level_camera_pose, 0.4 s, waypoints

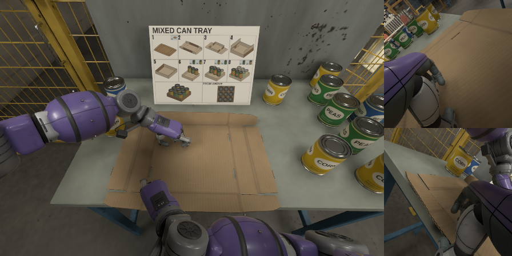R -107 495 146, -15 96 24, -51 -28 81, 30, tips 17 15 108, 16 77 108, 6 43 74, -10 40 66. L -58 498 331, 16 99 0, -98 16 12, 27, tips 14 -18 106, 16 -78 107, 6 -43 74, -10 -40 66. Base. Head 1 50. Camera 1351, 0 77 64, 100 0 0
R473624286485596524449472581030t500500500i500500500m500500500r500500500 L485624333516599500402516512027t500500500i500500500m500500500r500500500 B500500500 E500500

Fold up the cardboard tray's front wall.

R473615290485596524449472581027t498502498r500499500 L485628332517598498402517512034t510507501i500499502
